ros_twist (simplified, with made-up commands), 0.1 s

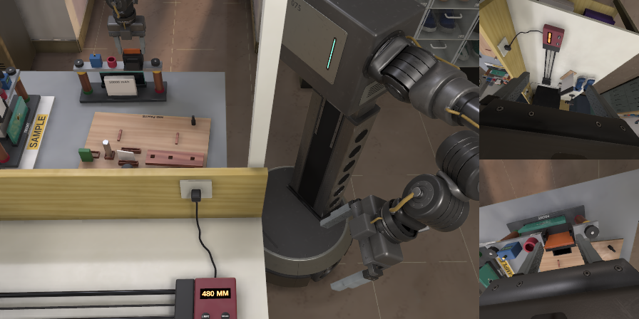R 393 -518 199, -1 -1 -100, -83 56 0, 64. L 499 454 468, 47 -33 -82, 57 82 0, 110. Base. Camera 867 605 1226, -38 -44 -81, -79 61 4

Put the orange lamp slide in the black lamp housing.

right_twist: {linear: {x: 0.001, y: 0.000, z: 0.029}, angular: {x: 0.00, y: 0.00, z: 0.00}}
right_gripper: {position: 0.064}
left_twist: {linear: {x: 0.000, y: 0.000, z: 0.000}, angular: {x: 0.00, y: 0.00, z: 0.00}}
left_gripper: {position: 0.110}
cmd_vel: {linear: {x: 0.000, y: 0.000}, angular: {z: 0.00}}
